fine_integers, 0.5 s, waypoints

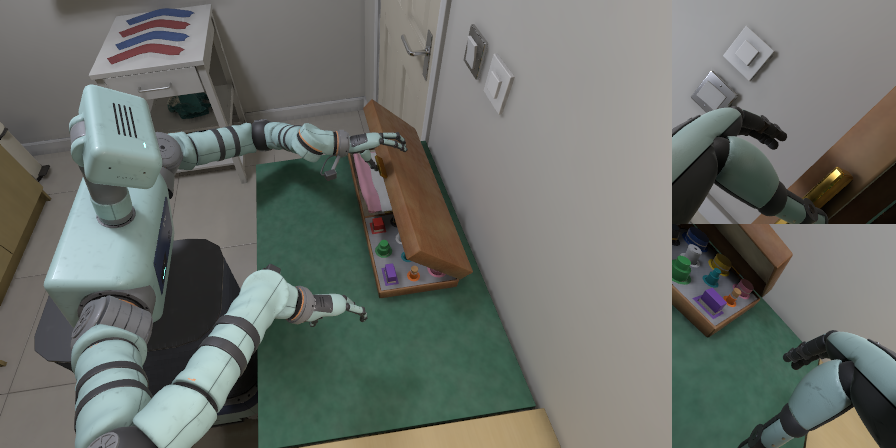R 507 -219 153, 9 0 -100, 100 0 9, 81, tips 13 -11 103, 18 88 105, 3 90 105. L 694 152 215, 65 -1 -76, -76 1 -65, 75, tips 13 5 104, 18 -83 105, 4 -83 105. Base. Camera 512 -532 883, 3 60 -80, 99 -14 -7
50684,-21859,15268,21809,21705,971,8060,1263,-1058,10322,1784,8800,10463,329,8985,10533,69422,15160,21489,-18019,18206,-6724,7525,1252,500,10442,1791,-8273,10526,363,-8297,10497,0,0,0

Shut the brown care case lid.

50690,-21867,15265,21811,21706,975,8060,1274,-1020,10339,1779,8869,10457,336,9009,10507,68069,15219,20321,-17560,17736,-7287,7570,1268,457,10460,1783,-8250,10521,368,-8344,10492,-1,-5,-1
